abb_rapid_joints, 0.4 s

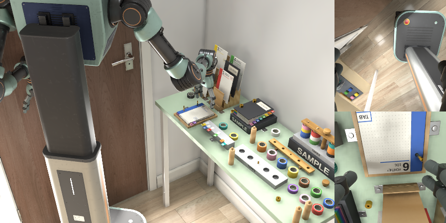R joints 2 32 77 33 -80 -46, 415 -464 81, 1 -1 -100, 77 64 0, 90, tips 0 -55 146, 12 53 147, -12 52 147. L joints -53 1 136 0 -83 90, 140 242 139, -1 1 -100, -2 -100 -1, 126, tips 0 75 145, 12 -74 147, -12 -74 147. Torso joints 911. Base. Camera -1242 -590 1206, 80 15 -58, 17 -98 -2
T_ROB_R: MoveAbsJ [1.8,32.4,77.2,32.5,-80.3,-46.4], vmax, fine, tool0;
T_ROB_R: g_MoveTo 89.9;
T_ROB_R: Set_thumb [0.0,-54.6,146.0];
T_ROB_R: Set_index [11.5,53.0,146.8];
T_ROB_R: Set_middle [-11.5,51.9,146.6];
T_ROB_L: MoveAbsJ [-53.0,1.3,135.6,0.3,-82.9,89.8], vmax, fine, tool0;
T_ROB_L: g_MoveTo 126.1;
T_ROB_L: Set_thumb [0.0,75.1,145.4];
T_ROB_L: Set_index [11.5,-74.1,146.5];
T_ROB_L: Set_middle [-11.5,-74.1,146.5];
Set_torso [910.6];
Set_base [0.0,0.0,0.0];

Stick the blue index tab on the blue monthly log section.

T_ROB_R: MoveAbsJ [-3.9,35.4,82.9,35.0,-79.1,-40.7], vmax, fine, tool0;
T_ROB_R: g_MoveTo 62.9;
T_ROB_R: Set_thumb [0.0,-44.6,144.2];
T_ROB_R: Set_index [11.5,33.2,133.2];
T_ROB_R: Set_middle [-11.5,31.2,131.3];
